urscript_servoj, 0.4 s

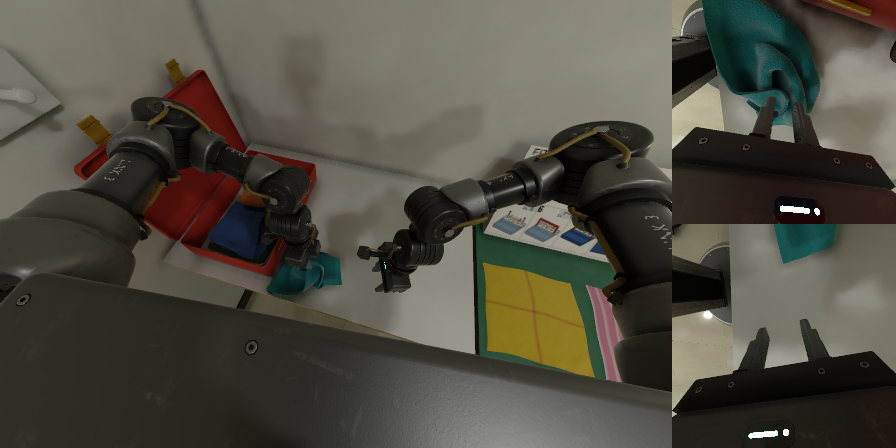R joints 84 14 -116 126 -59 -23 -88, 335 -67 897, -1 20 -98, 97 24 4, 44. L joints 80 23 -113 122 -65 -22 89, 365 134 872, -1 -11 -99, 99 -10 0, 25. Torso joints 818. Base. Head 10 58. Camera 118 12 1499, 52 9 -85, 17 -98 0
servoj([1.4729, 0.2389, -2.0162, 2.2042, -1.0253, -0.4009, -1.5338]) # right
rq_move(153) # right
servoj([1.3991, 0.3975, -1.9660, 2.1295, -1.1400, -0.3797, 1.5584]) # left
rq_move(197) # left
set_torso([0.818])
set_base([0.000, 0.000, 0.0000])
set_head([0.1748, 1.0133])

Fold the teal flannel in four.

servoj([1.3585, 0.3965, -1.9762, 2.0928, -1.1196, -0.4089, 1.5178]) # left
rq_move(202) # left
set_base([0.000, 0.000, -0.0001])
